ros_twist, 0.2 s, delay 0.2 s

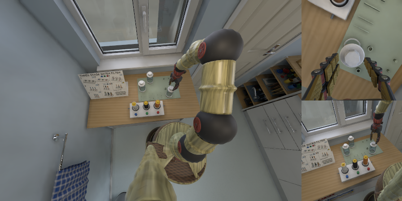R 541 95 213, -1 0 -100, 70 71 -1, 58. Camera 35 204 1065, 35 7 -93, 20 -98 0

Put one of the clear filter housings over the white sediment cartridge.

twist: {linear: {x: -0.001, y: -0.001, z: -0.016}, angular: {x: 0.00, y: -0.04, z: 0.14}}
gripper: {position: 0.058}
